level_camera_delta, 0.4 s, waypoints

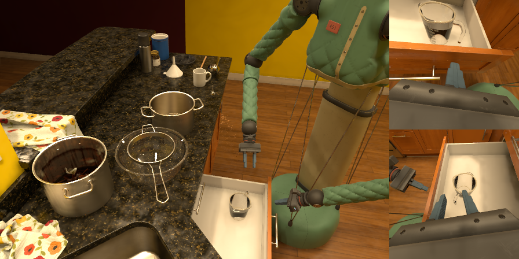R 298 1098 1101, -3 63 -77, -100 -9 -3, 38. L 446 1248 974, -75 58 33, 40 0 92, 0. Camera 1799, 0 61 79, 100 0 0

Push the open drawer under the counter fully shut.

R500501500500500500500 L498500500500500500500
